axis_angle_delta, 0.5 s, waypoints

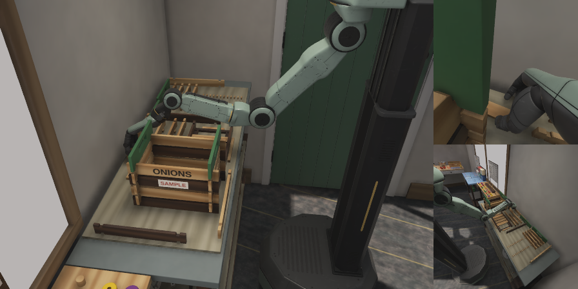R 801 154 61, 3 40 -92, 100 -9 0, 27, tips 19 24 149, 20 88 150, 8 52 89, -13 48 79. Base. Camera 346 1273 948, 10 -81 -58, -99 -12 -1

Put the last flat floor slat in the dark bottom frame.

position: 0.0 0.2 -3.1; rotation: 0.96 -0.22 -0.18 0.4; gripper: 2.7; thumb: 0.0 0.0 0.0; index: -0.1 0.0 -0.1; middle: 0.0 0.0 -0.1; ring: 0.0 0.0 0.0
base: 0.0 0.0 0.0
